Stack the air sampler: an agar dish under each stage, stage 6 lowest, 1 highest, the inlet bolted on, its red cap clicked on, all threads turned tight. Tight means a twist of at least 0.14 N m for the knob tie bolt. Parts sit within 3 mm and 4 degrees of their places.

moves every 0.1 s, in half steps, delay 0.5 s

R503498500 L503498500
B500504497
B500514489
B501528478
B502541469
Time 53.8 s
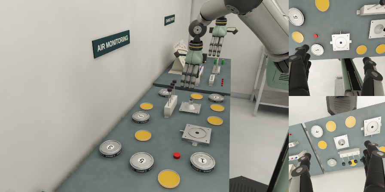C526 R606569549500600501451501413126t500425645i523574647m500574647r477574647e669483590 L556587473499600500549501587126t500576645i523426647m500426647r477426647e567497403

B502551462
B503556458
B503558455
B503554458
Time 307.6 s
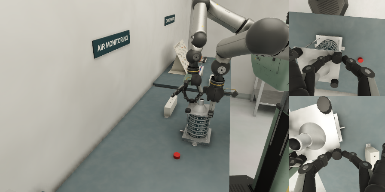C526 R562622495503600493414506551023t500479645i523602629m500520647r477600632e579506559 L579622459497600507461505408022t500521645i523397629m500480647r477397629e581523386

R503496500502612491500t500510496i500493505m500483493r500497502e496522512 L502496501497614510500i500507504m500526489r500507504e503484505
R503496500503612490500t500512496i500493504m500480492 L500496500497614510500
R503496500505614491500t500514495i500493504m500478491r500495503 L500496500497614510500
R503496500505612491500t500515494i500493504m500476489r500496503 L500496500497610510500e502484504
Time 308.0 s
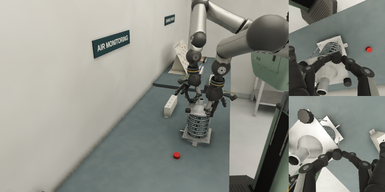C526 R562622495503600493459507591021t500480645i523597633m500518646r477593637e578510561 L579622460497600507416502446019t500519645i523404635m500482646r477404635e581520387

R501496498502610491500i500493504 L500496500498610512500
R501496498502612491500t500516494i500493504m500475489r500498501e495518506 L500496500498612512500e505484504
R503496500505610491500i500494503r500502499 L499496502498610512500
R501496498505608491500 L499496502500608510500
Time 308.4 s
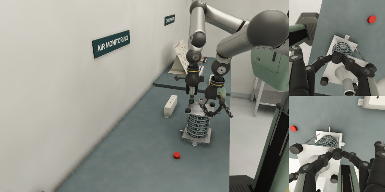C526 R562622496503600493531506595020t500480644i523590639m500518646r477590639e577513563 L579622460498600507402496518019t500519645i523412641m500482646r477412641e582518388

R501496498502604491500i500497501m500474488r500500499 L499496502500604510500e505486504
R501496498502592491500r500500499 L499496502500592510500
R501498498501554496500 L499496502501554506500
R501496498501518498500r500495502 L499496502502518501500
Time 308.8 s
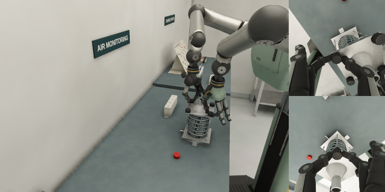C526 R562622496502600493595500531020t500481644i523582643m500518647r477585642e576519566 L580622459497600507456493590019t500519645i523416643m500482646r477416643e582514390

R501496498r500493504 L499496502502504501500
hold
Rt500511496m500479491r500496502 L499496502502498501500t500487495i500496497m500519493r500496498
R501496498497496500500t500504499m500493498r500502499 L499496502502494501500t500496498i500499499m500507498r500499499
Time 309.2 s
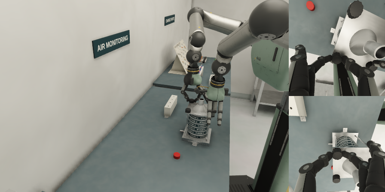C526 R562622496503600493592495462019t500481644i523578645m500519647r477586641e575523567 L580622459497600507525494597019t500519645i523416643m500482646r477416643e583512390

R501496498499488502500t500499500m500501500r500504497e501492498 L499496502501486498500t500501500i500499500m500500501r500500501
R501498498499470502500 L499498502503470497500m500499500r500501501
R501498498497450503500t500499500 L499498502503450497500t500501500r500502501
R503498500498424506500t500499500m500500499 L502500501502424494500t500501500m500500499r500501500e498510496
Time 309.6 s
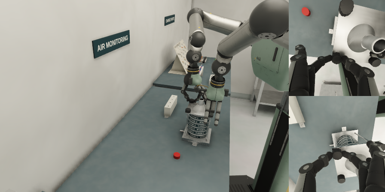C526 R562622496503600493591495459019t500481644i523578645m500519647r477580644e575523567 L580622459497600507530494595019t500519645i523416643m500482646r477416643e583512391

R504498501498402509500t500497500m500502500r500501500e503480490 L504500501502402491500t500504500i500496498m500498499r500496498
R504498501497390510500t500496500m500503500 L504498501502390491500m500497500
R503498500495390509500m500502500e505480491 L503498500502390491500t500503500
R502500501495388509500t500499500i500508496m500502500r500506497 L503500500503388490500m500499500r500499500e498514493
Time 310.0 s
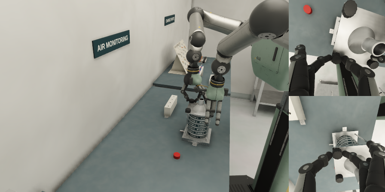C526 R562622495503600493596495473023t500480644i523578645m500521648r477583642e575521567 L579622459497600507514493599023t500521645i523417644m500480647r477416643e583513390

R502500501498388509500t500499500i500514492r500511493 L503498500502388491500i500497498r500498499
R503498500497388510500i500514492m500500499r500513491 L503498500502386491500i500494496r500492494
R503498500495388509500i500513491r500512491e504480488 L503500500502388491500i500488491r500494496e496514492
R503498500495386509500i500510493 L501500498502388491500i500490493r500489491
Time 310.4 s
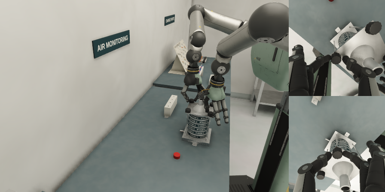C526 R562622495502600493590501545028t500477644i523578645m500523647r477585642e576517565 L579622459497600507444493582028t500524645i523414642m500477646r477414642e582516389

R503498500495390509500t500499501i500508494r500505496 L503498500502390491500i500493495
R503498500497390510500r500503498e505480484 L503498500503390493500i500490492r500494495e498512493
R503498500497392510500i500504497 L503500500503390493500i500493494r500495496
R503498500497398507500i500503498 L503500500502398491500i500496496r500496497
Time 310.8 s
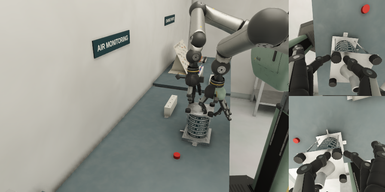C526 R562622495503600493527506596030t500476644i523590638m500524647r477595635e577512563 L579622460497600507401496513030t500525645i523412641m500477646r477411640e582518388

R503500500498412506500i500503498e504484485 L503498500502412491500i500497497r500495496e498510499
R502500501499448504500r500501499 L502498501501448496500
R502498501499480502500 L502498501501480498500r500496496
Lr500496496
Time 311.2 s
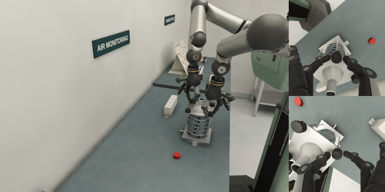C526 R562622495503600493456508589030t500475645i523598632m500523646r477602630e578509561 L579622459497600507417501444030t500525645i523404635m500477646r477406636e581520387

hold
Rt500503499m500499500r500501499 Lt500498500m500501500
R503500500500502500500t500506499m500496500 L503500500499502502500t500495500m500504500
R503500500500506500500t500506500 L503500500499506502500
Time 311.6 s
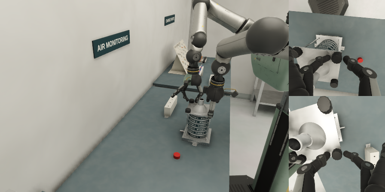C526 R562622495503600493411506546031t500475645i523602629m500523646r477601630e579505558 L579622459497600507466506406030t500525645i523398630m500477646r477401633e581522386

R503498500500508500500m500496500 L504498501500508500500t500495500m500504500
R503498500500512500500t500499500m500496500 L504498501500512500500t500499500m500505500
R502498501501524498500t500503499m500495499 L503498500500524503500t500497499m500504499
R502500501503542497500t500510496i500496503m500486495r500499501 L503500500499542504500t500490496i500504503m500513495r500498498
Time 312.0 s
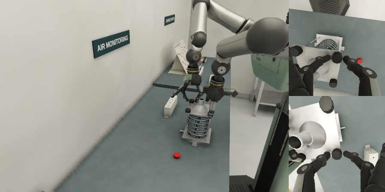C526 R562622495503600493412506546028t500477645i523602629m500523646r477601631e579505558 L579622459497600507466506406028t500523645i523398629m500478646r477402633e581522386

R503500500502572494500t500517493i500494505m500478490r500496503 L503500500498572506500t500483493i500506505m500522490r500501501
R503498500503598493500t500517493i500494505m500476489r500493506e492518509 L502498501498598509500t500482493i500506505m500524489r500504503e502486507
R502498501505608491500t500517494i500494505r500493506 L502498501498608509500i500506505r500505504
R502496501505612491500i500494505r500494505 L502496501497612510500i500506505m500524490r500506504
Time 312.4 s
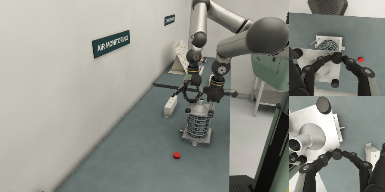C526 R562622495503600493417506556023t500478645i523602629m500520647r477601631e579506559 L579622459497600507456505411023t500521645i523398629m500481647r477402633e581522386

R503496500502614491500i500493505r500494504e494522513 L502496501497612510500i500507505r500506504
R502496501502610491500i500493504r500496503 L502496501497612510500i500507504
R502496501505612491500 L502496501497614510500i500507504r500505503e503482505
R503496500505614491500i500494504r500497502 L502496501498612512500i500507504r500505503
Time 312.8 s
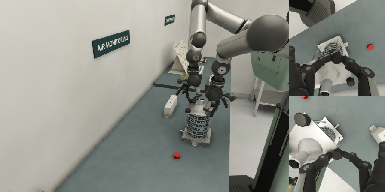C526 R562623495503600493468507595019t500481644i523596634m500518646r477596635e578510561 L579623459497600507410501456019t500519644i523404634m500482646r477406636e581520387

R503498500503614493500i500493504r500499501e495520509 L502496501498612512500i500507504r500505503
R502498501502612491500 L502496501497612510500i500507504r500504502
R502496501503610490500i500497502m500476489 L500496500497612510500e504484508
R502496501503612490500i500497501m500475489 L499496502498612509500
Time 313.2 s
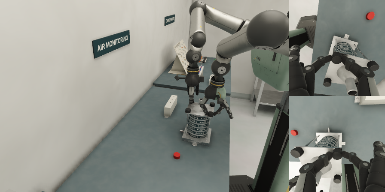C526 R562623495503600493549505587019t500481645i523588640m500518646r477590639e577514564 L579623459497600507407495537019t500519645i523412640m500482646r477411640e582517388

R503498500505604491500 L500496503500604510500i500502501r500503501
R503498500503590493500t500515494i500499500e496512502 L500496503500592510500e505488504
R503498500501554496500i500498501 L499496502501554506500
R503498500500520497500 Li500501500r500503501
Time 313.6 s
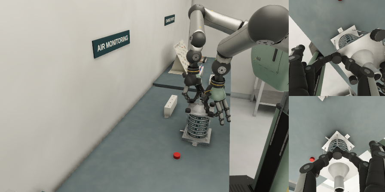C526 R562623495502600492595500531019t500482645i523582643m500519646r477589640e576518566 L580622459497600507456493590019t500519645i523419644m500482646r477416643e582515389

L500496503502502501500
hold
Rt500511496m500480492 Lt500487495m500518493
R503496500500494500500t500504499m500493498r500501500 L499496502502494501500t500496498m500506498r500499500
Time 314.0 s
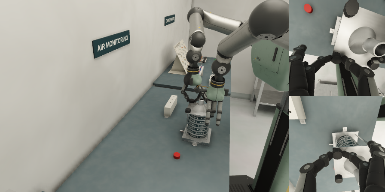C526 R562623496502600493591495460019t500482644i523580644m500519647r477588641e575522567 L580623459497600507528494596019t500519645i523421645m500482646r477420644e583512391

R503498500499488502500t500499500m500501500 L499496502501486498500t500501500m500500501
R503498500499472502500i500501500 L502498501501470498500m500499500
R503498500497452503500t500499500 L502498501503450497500t500501500
R503498500498424506500m500500499r500499501 L503500500502422494500t500501500m500500499e497510495
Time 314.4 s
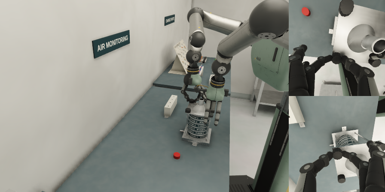C526 R562623496503600493591495459019t500482644i523578645m500519647r477588641e575522567 L580623459497600507530494595019t500519645i523422645m500482646r477422645e583512391

R503498500497400507500t500498500m500502500r500498502 L503500500502400491500t500503500m500499499
R503498500495390509500t500497500i500499500m500503500r500499501e504478488 L504498501503392490500
R503500500495388509500t500497499 L503498500503388490500
R503500500497388510500i500501499m500501500r500502499 L503500500502388491500e497512495
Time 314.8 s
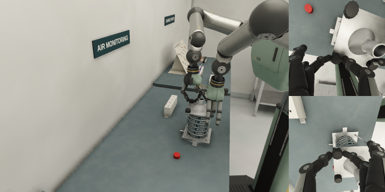C526 R562622495503600493598496479023t500480645i523579645m500521647r477588640e575521567 L579622460497600507509493599024t500521645i523422645m500479647r477421645e583513390

R503498500497390510500t500498500i500512493r500508494 L503500500502388491500
R502498501497390510500i500514492r500510493 L503500500502388491500
R502498501495388509500i500516490r500508494e506478487 L503498500502388491500t500501500i500491495r500491495e498512493
R503498500495388509500i500513491 L501498498502388491500i500484491m500500501r500486492
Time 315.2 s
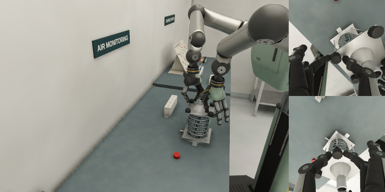C526 R562622495503600493584501554028t500478645i523578645m500523647r477587641e576517565 L579622460497600507436493576027t500523645i523422645m500478646r477421645e582516388

R503498500497390510500i500511492r500509493 L503498500502390491500t500501500i500483490m500499501r500482488e497512495
R503498500497386510500i500507494 L503500500502386491500i500485490r500487491
R503498500497390507500 L503500500503392493500i500490492r500489492e498512496
R503498500497398507500i500502498 L503500500503398493500i500493494
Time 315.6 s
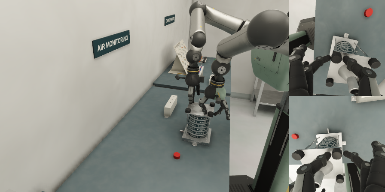C526 R562622495503600493516507598030t500476644i523591638m500524647r477593637e577512563 L579622460497600507400497503028t500524645i523421644m500478646r477420644e581518388

R502498501497412507500r500504496e505482484 L503498500502410491500r500496497
R503500500498444506500 L503498500501444496500i500497498
Lr500499499
Rr500502498 L502498501500498500500
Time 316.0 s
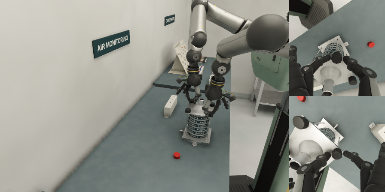C526 R562622495503600493438507578030t500476645i523601630m500524647r477599632e579508560 L579622459497600507430503429029t500524645i523402633m500477647r477402633e581521387

L502498501
R502498501t500501501m500498500 Lt500498500m500502500
R502498501500502500500t500504501m500494500r500503497 L503500500500502500500t500495500m500505500
R502498501500504500500t500504500 L502500501500504500500
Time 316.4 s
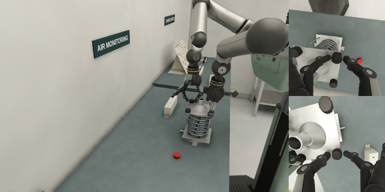C526 R562622495502600493411505546030t500476645i523602629m500524647r477600631e579505558 L579622459497600507466506406029t500524645i523397629m500477647r477398630e581523386

R502498501501508498500t500505500m500494500 L502498501500508500500t500495500m500505500
R503498500501512498500t500501500m500497500 L503498500499512502500t500499500m500501500
R503498500501526498500t500507497i500498502m500490496r500503498 L502498501500526503500t500494498i500501501m500510497r500500499
R502498501500544497500t500513495i500494505m500480492r500499500 L502498501499544504500t500487495i500504504m500519492r500503502
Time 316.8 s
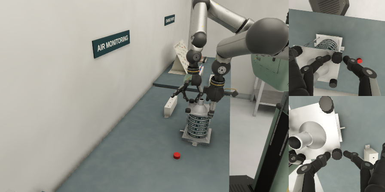C526 R562622495502600493411506546029t500476645i523602629m500523647r477599632e579505558 L579622459497600507466506406028t500524645i523397629m500478647r477399630e581523386

R502498501502572494500t500518493m500474488r500496503 L502498501498572506500t500483493i500508506m500526488r500506505e501490506
R502498501503596493500i500494505r500494505 L502498501498596509500i500508506m500524489r500506505
R503498500503608493500t500518493i500494505m500475488r500494505 L502498501498608509500t500483493i500506505m500525489r500505504e503486503
R503496500503610493500i500493505r500493505 L502496501497610510500i500507505r500504503
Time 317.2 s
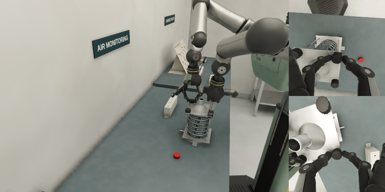C526 R562622495503600493417506556022t500479645i523602629m500519647r477599632e579506559 L579622460497600507455505411022t500521645i523397629m500481647r477399631e581522386

R502498501503610490500i500493505r500494504e494518511 L502496501497610510500
R502498501503612490500i500493504r500495503 L500496500497612510500i500507504r500503502
R502496501505614491500i500493504r500495503 L500496500498614512500i500506504e505484504
R502496501503614493500i500494504r500494503 L500496500498614512500i500507504
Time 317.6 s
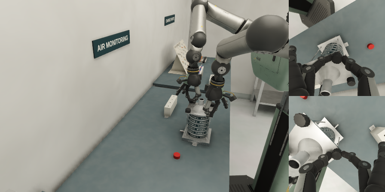C526 R562622496503600493459508591019t500480645i523596634m500517646r477596635e578509561 L579623460497600507415502447019t500519645i523405635m500482646r477407637e581521387

R502498501502612491500i500493504r500495503 L500496500497612510500
R502496501503612490500r500495502e497518507 L499498502497610510500e502484504
R500496500503612490500i500498501r500495502 L499496502500612510500
R500498500505610491500i500499500m500474488 L499496502500612510500i500503501r500501500
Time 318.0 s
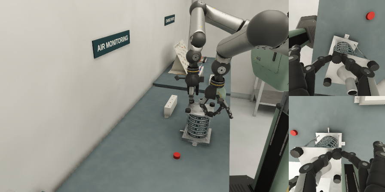C526 R562623496503600493540505592019t500480645i523588640m500517646r477589640e577513563 L580623460497600507404496527019t500519645i523412640m500482646r477411640e581518388

R502496501503602493500t500516494i500499500r500496502 L499498502500602510500
R502496501503592493500e497512503 L499496502500592510500r500502501e504486508
R503498500501556496500t500515494i500498501m500472487 L500496503499556507500i500503501r500504502
R503496500500520497500 L499496504500518503500i500502501r500505503
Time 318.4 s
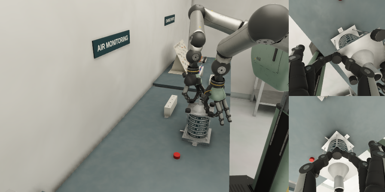C526 R562622496503600493598499521019t500481644i523581644m500518647r477581643e576519566 L580622459498600507466493594019t500519645i523418643m500482646r477411640e582514389

hold
L497496503502500501500r500504502
hold
hold
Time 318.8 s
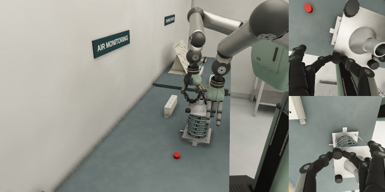C526 R562623496502600493592495460019t500482644i523580644m500519647r477578645e575522567 L580623459497600507528494596019t500519645i523421644m500483646r477414641e583511391

R501498498500494500500t500511496i500499500m500478491 L500496503503494500500t500487495m500519493
R501498498499488502500t500504499m500492498 L500496503503486500500t500496499m500507498r500499500
R503496500497472503500t500499500i500501500m500501500 L497498503501470498500t500501500m500500501
R503498500497452503500i500501500 L500498503503450497500m500499500
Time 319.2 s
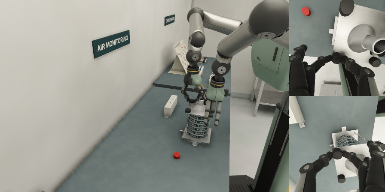C526 R562622496503600493591495458019t500482644i523579645m500519647r477578645e575522567 L580623459497600506530495595019t500519645i523422645m500483646r477419644e583511391

R502498501498424506500t500499500e502488494 L502498501502422494500t500501500
R503498500497402507500m500500499 L503500500503400493500t500501500m500501499
R503498500497390507500t500497499m500502499e503478490 L504500501505390491500t500503500m500499499e498514493
R503500500497390510500t500496499m500504499 L504500501503390490500
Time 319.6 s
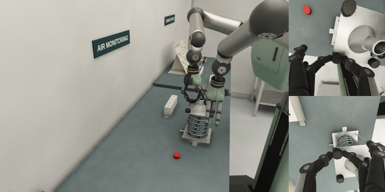C526 R562622496502600493595496469021t500481645i523578645m500520648r477578645e575522567 L579622459497600507519494598021t500520645i523422645m500481647r477418644e583512391

R503500503497390510500t500496500m500504500 L503498500502390491500m500499499
R503500503495388509500t500498500i500504498r500505498e504480488 L502498501502390491500e497514495
R501498498495388509500t500499501i500512493m500501500r500514492 L503500500503390490500
R503498500497388510500i500514492m500499500r500519489 L503498500503388490500t500501500i500493496r500494496e498512496
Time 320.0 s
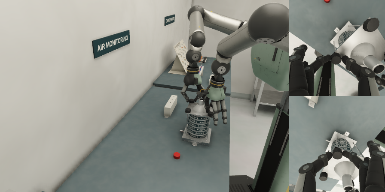C526 R562622495503600493594500535024t500479645i523579645m500521647r477578645e576518566 L579622459497600508453492588025t500521645i523422645m500479647r477418644e582515389

R503498500497388510500t500499501i500513491r500517489 L501498498502386491500i500487493m500500501r500491494
R503498500495390509500i500512491r500512491 L503498500502388491500i500484491m500499501r500486491
R502498501497390507500i500510492r500506495e505480484 L503500500502390491500i500484490r500488491e498514496
R502498501498390509500i500508494r500504496 L503500500502390491500i500488491r500489491
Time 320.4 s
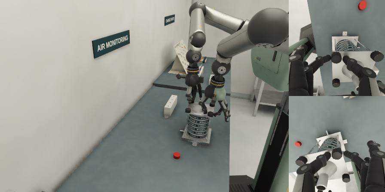C526 R562622496503600492537506593031t500476644i523582643m500525647r477582643e577513564 L579622460497600508403495525028t500524645i523422645m500478646r477418644e582518388

R503498500497396510500 L503498500502396491500i500491493r500495495
R503498500497410507500 L503498500503410493500r500493494e498510496
R503498500497446503500 L503500500501446496500i500497497
R503498500499480502500 Li500499499
